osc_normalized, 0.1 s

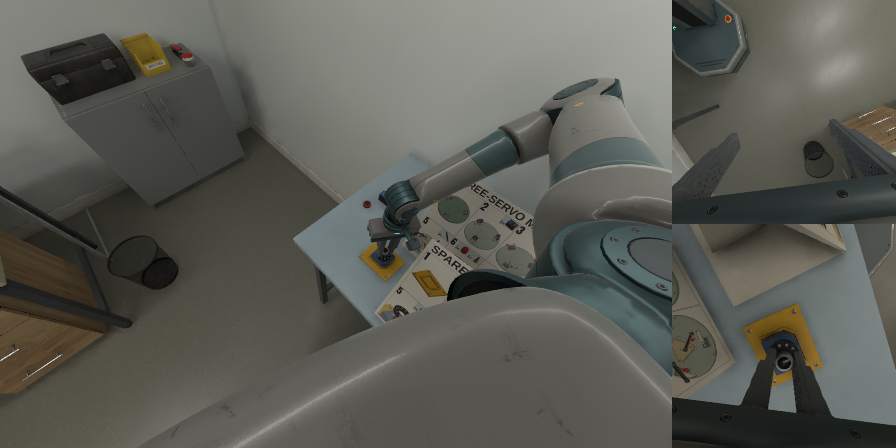R 376 -320 63, 0 0 -100, 26 97 0, 23. L 466 530 433, 0 0 -100, 0 100 0, 128. Base. Head -25 57. Camera 118 -29 781, 49 -23 -84, -43 -90 0

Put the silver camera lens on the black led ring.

[0.000, -0.002, -0.011, -0.001, 0.001, -0.320, 1.00, 0.000, 0.000, 0.000, 0.000, 0.000, 0.000, -1.00, 0.000, 0.000, 0.000, 0.000, 0.000]
